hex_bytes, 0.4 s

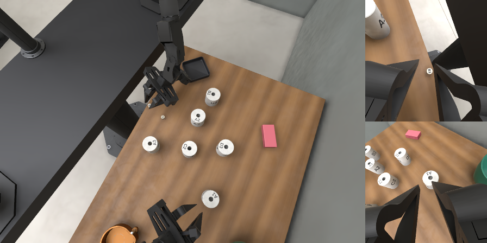R 18 540 -73, 55 73 40, 59 0 -81, 22. L -132 626 265, -49 80 -34, -55 1 84, 27. Camera 676, -2 95 30, 100 3 0

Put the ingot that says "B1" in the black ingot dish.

800800800800800800AB17518A28567938AC853980
